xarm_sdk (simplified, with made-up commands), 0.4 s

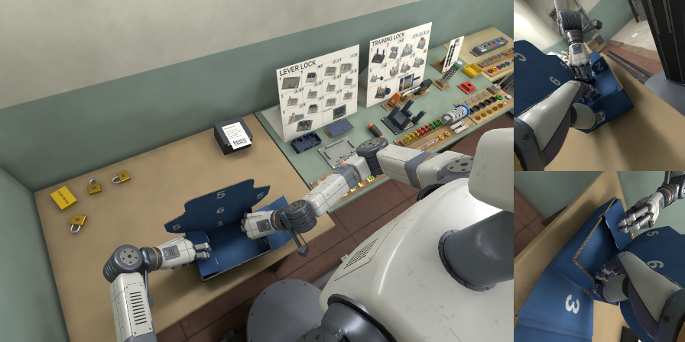R 383 9 39, 41 -21 -89, 33 94 -7, 0, tips 17 40 123, 22 53 126, 4 50 125, -12 47 120, -27 48 109. L 417 227 56, -7 -24 -97, 29 92 -25, 33, tips 17 -47 121, 21 -96 126, 3 -95 125, -9 -38 59, -21 -38 54. Base. Camera 197 306 934, 32 -43 -84, -67 -73 12
right.set_servo_cartesian([383.0, 8.5, 39.1, -175.6, 27.3, 162.6])
right.set_gripper_position(0)
right.move_thumb(17.0, 40.0, 123.5)
right.move_index(21.7, 53.3, 126.1)
right.move_middle(4.0, 49.9, 124.6)
right.move_ring(-12.3, 46.6, 120.0)
right.move_little(-27.3, 47.7, 109.2)
left.set_servo_cartesian([416.8, 227.0, 55.6, -165.4, 0.1, 162.8])
left.set_gripper_position(292)
left.move_thumb(16.6, -47.3, 121.4)
left.move_index(21.0, -95.7, 126.3)
left.move_middle(3.1, -94.8, 124.9)
left.move_ring(-9.4, -37.9, 59.1)
left.move_little(-21.3, -37.6, 54.5)
base.move(0.0, 0.0, 0.0)

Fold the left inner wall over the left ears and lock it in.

right.set_servo_cartesian([382.5, 9.6, 37.2, -175.3, 27.0, 162.9])
right.set_gripper_position(4)
right.move_thumb(15.3, 62.1, 113.5)
right.move_index(19.3, 34.4, 117.3)
right.move_middle(4.4, 46.7, 123.3)
right.move_ring(-11.9, 47.1, 120.4)
left.set_servo_cartesian([416.6, 226.4, 51.3, -179.6, -0.1, 162.8])
left.set_gripper_position(325)
left.move_thumb(17.6, -50.5, 119.5)
left.move_index(21.3, -102.2, 124.7)
left.move_middle(3.3, -101.1, 124.6)
left.move_ring(-9.5, -38.0, 58.8)
left.move_little(-21.3, -37.9, 54.9)
